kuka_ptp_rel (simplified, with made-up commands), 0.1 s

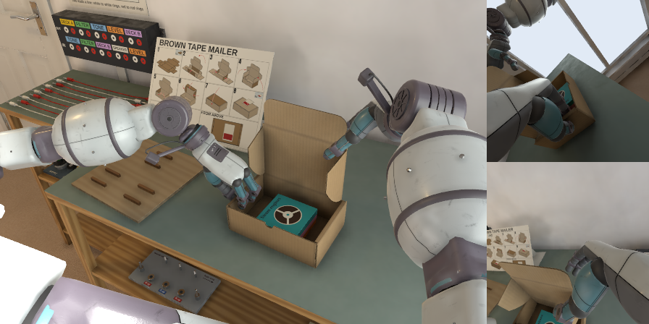R joints 50 51 -35 94 79 -54 35, 753 -259 227, -6 65 -75, 100 1 -8, 76, tips 22 3 152, 30 99 154, 6 99 154. L joints 52 28 -56 96 68 -58 -48, 637 -61 65, 22 -11 -97, 2 99 -11, 3, tips 21 -45 153, 28 -68 154, 5 -69 154. Torso joints 545. Base. Camera 56 -500 710, 66 47 -59, 54 -84 -6

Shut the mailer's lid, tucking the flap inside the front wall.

R: PTP_REL {A1 0.54, A2 0.29, A3 -0.23, A4 0.55, A5 -1.10, A6 -0.76, A7 0.96}
R: GRIP(70.7)
R: SET_thumb({thumb_x 0.0, thumb_y 2.4, thumb_z -0.1})
R: SET_index({index_x 0.1, index_y 1.3, index_z 0.1})
L: GRIP(0.0)
